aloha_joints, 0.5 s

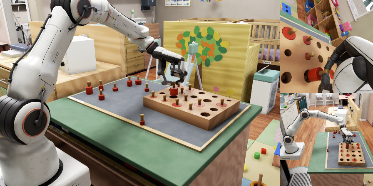R joints -10 35 78 -72 73 48, 753 -38 118, -15 -32 -93, 76 -64 9, 2, tips 25 49 154, 26 80 157, 9 64 88, -14 61 80, -31 60 72. Torso joints 446. Base. Camera -171 -627 494, 70 62 -35, 65 -76 -3
[-0.182, 0.607, 1.370, -1.253, 1.272, 0.835, 0.01, 0.025, 0.049, 0.154, 0.026, 0.080, 0.157, 0.009, 0.064, 0.088, -0.014, 0.061, 0.080, -0.031, 0.060, 0.072, 0.446, 0.000, 0.000, 0.000]

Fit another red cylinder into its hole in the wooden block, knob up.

[-0.183, 0.622, 1.378, -1.257, 1.256, 0.860, 0.00, 0.025, 0.056, 0.152, 0.027, 0.072, 0.153, 0.009, 0.064, 0.088, -0.014, 0.061, 0.079, -0.031, 0.060, 0.072, 0.446, 0.000, 0.000, 0.000]
